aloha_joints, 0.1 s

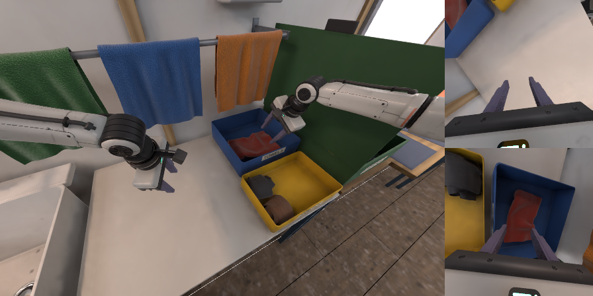R joints 92 37 -99 76 86 -60 -74, 651 -202 946, 38 17 -91, 83 38 41, 67. L joints 114 43 -122 126 80 -64 -6, 422 168 937, 26 -2 -96, -97 -1 -26, 56. Torso joints 387. Base. Head 0 45. Camera 151 0 1358, 71 0 -71, 0 -100 0
[1.987, 0.753, -2.131, 2.197, 1.388, -1.115, -0.108, 0.44, 1.605, 0.652, -1.723, 1.327, 1.509, -1.043, -1.292, 0.52, 0.387, 0.000, 0.000, 0.000, 0.000, 0.787]

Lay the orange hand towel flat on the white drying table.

[1.977, 0.702, -2.111, 2.226, 1.229, -1.121, 0.107, 0.53, 1.604, 0.725, -1.723, 1.445, 1.411, -0.945, -1.205, 0.57, 0.387, 0.000, 0.000, 0.000, 0.002, 0.787]
